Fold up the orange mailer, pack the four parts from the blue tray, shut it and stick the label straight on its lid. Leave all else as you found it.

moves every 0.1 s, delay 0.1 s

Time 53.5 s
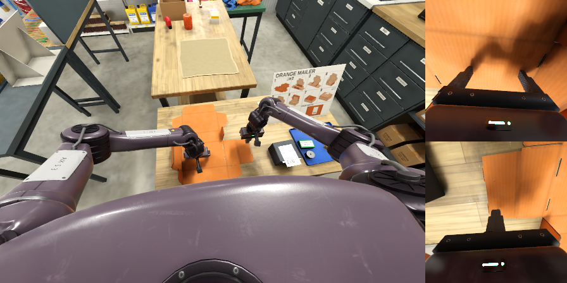C563 R554683341500600501401500487000e603588288 L480688324497598522401500487104e418583292 E491563

R519511486
R509511493
R503511498
R499509500
R498507500
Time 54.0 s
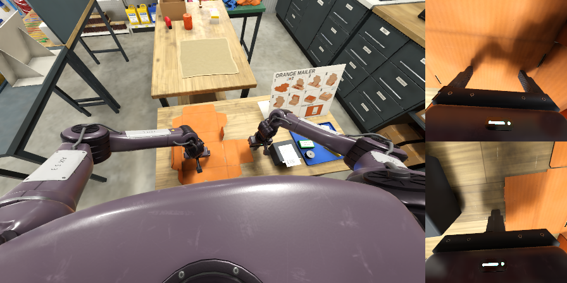C563 R561689335499600501401500487000e606588285 L480688324497598522401500487104e418583292 E491563

R497504500
R495503499
R492503499
R489503499
R490503499
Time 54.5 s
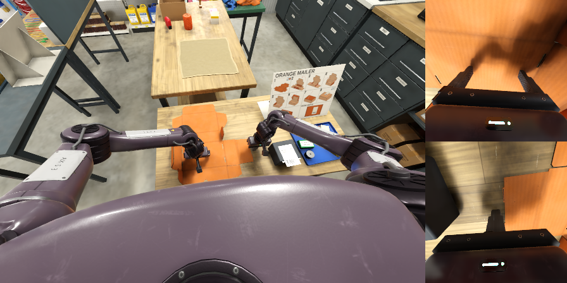C563 R559690336501600501401501487000e604589286 L479688325497598522401500487104e418583293 E491563

R492503499
R494500499
R495496499
R498490500
R496485499
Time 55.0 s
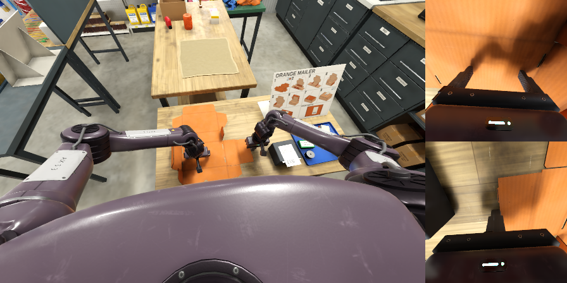C563 R558688335500600500401500487000e605589285 L480688324497598521401500487104e418583292 E491563

R491479499 L504515496
R485474498
R477474497
R472479496e493497513
R471494496e489498515
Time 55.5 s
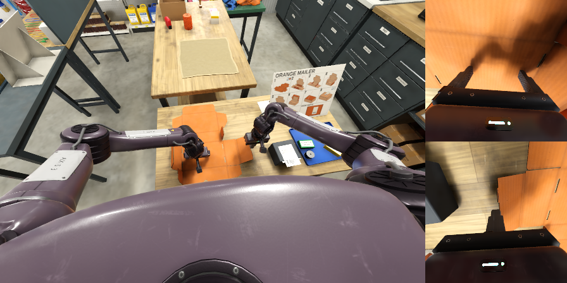C563 R551676334501600501401501487000e604587289 L479688324497598522401500487104e418583292 E491563

R471508496
R471511496
R474506496
R483502497
R492502499
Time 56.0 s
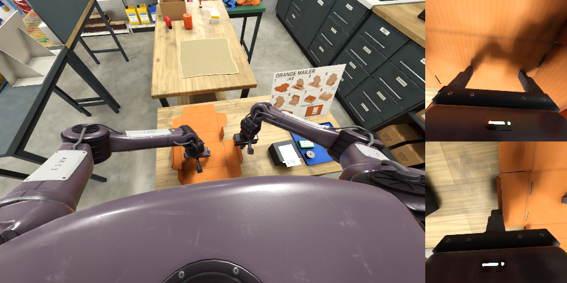C563 R537678332500600501401500487000e597590293 L480689324497598522401500487104e418583292 E491563

hold
hold
hold
R507500501 L503514497
R515499502 L502514497
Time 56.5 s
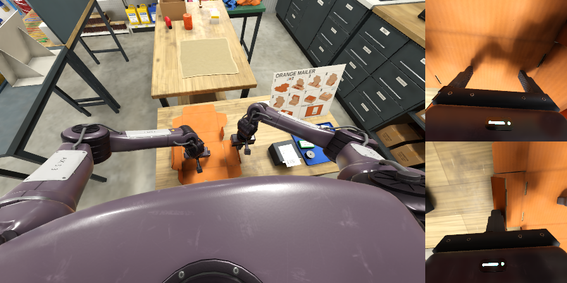C563 R537678332500600501401500487000e597590293 L480689324497598522401500487104e418583292 E491563

R527500505 L501513497499500500500
R536502505 L500513498
R537505499500501500500
R531508489
R521508473
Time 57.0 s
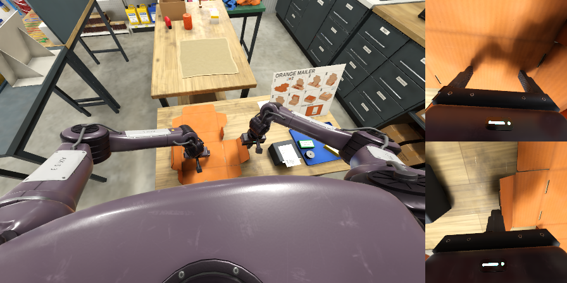C563 R552679332500600500401500488000e607585286 L479688324497598521401500487104e418583292 E491563

R510505460
R502504455
R495504457
R481505466e500503496
R470506477
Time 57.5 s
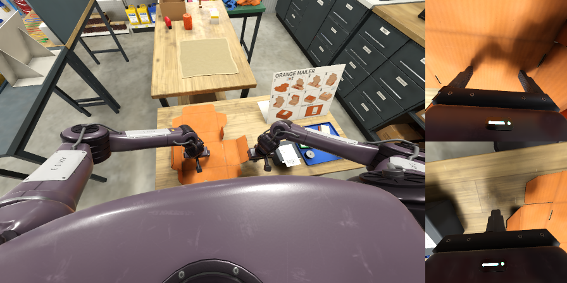C563 R555682311500600501401500488000e614583278 L479689325497598521401500487104e418583292 E491563

R470505488
R478504493
R488506497
R496509499
R499511500
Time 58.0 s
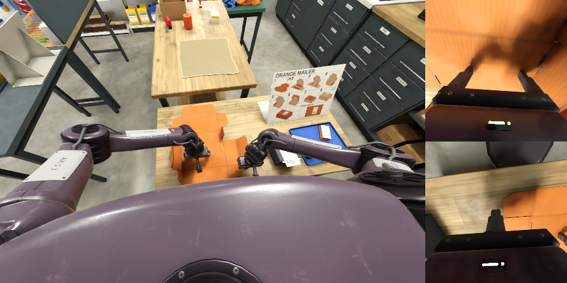C563 R543685306500600501401500488000e609589279 L479689324497598521401500487104e418583292 E491563

R498512500
R498510500
R498506501
R499503500
R499502500
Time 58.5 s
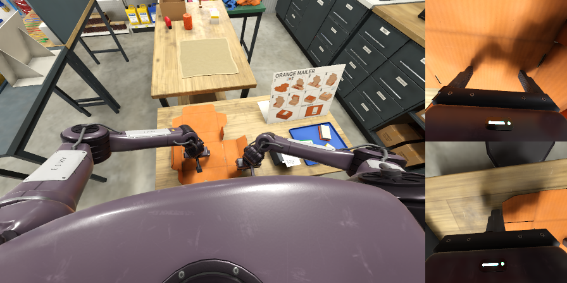C563 R543690306500600501401500488000e607591279 L479689324497598521401500487104e418583292 E491563

R497503500
R494502499
R492502499
R490502499
R490502499
